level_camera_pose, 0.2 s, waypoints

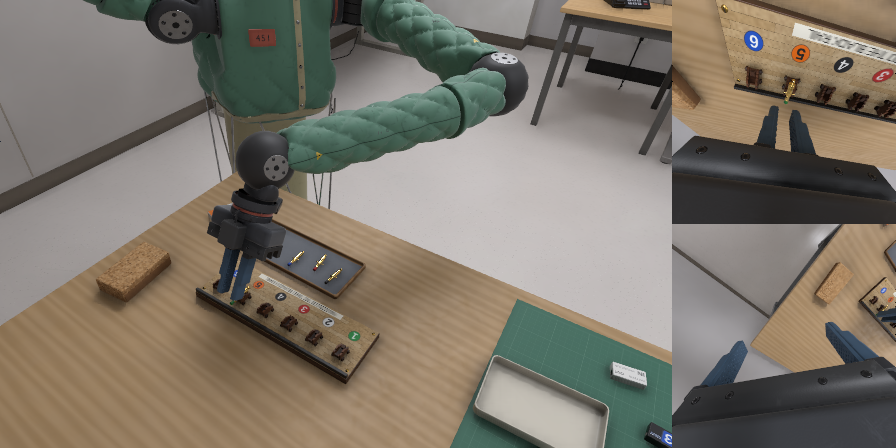R -491 302 511, 0 100 0, 95 0 32, 110. L -150 545 501, -27 87 -42, 84 0 -54, 17. Camera 602, 2 63 77, 100 -3 0
R377576378500600500595500532110 L463636375473587458584500446017

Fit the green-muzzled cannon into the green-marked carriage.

L463640375473587458584500446017
